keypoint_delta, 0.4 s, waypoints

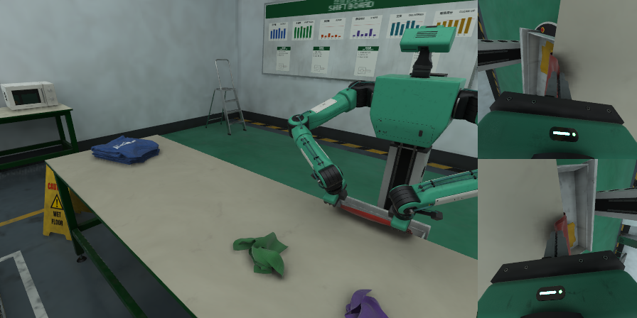R 431 612 1020, 41 81 42, 57 -58 58, 2. L 612 610 846, 40 81 42, -56 58 -59, 3. Base. Camera 1459, 0 37 93, 100 0 0

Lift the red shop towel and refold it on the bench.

R458513455502496505497501500 L458513456504497504499502499 B500500500
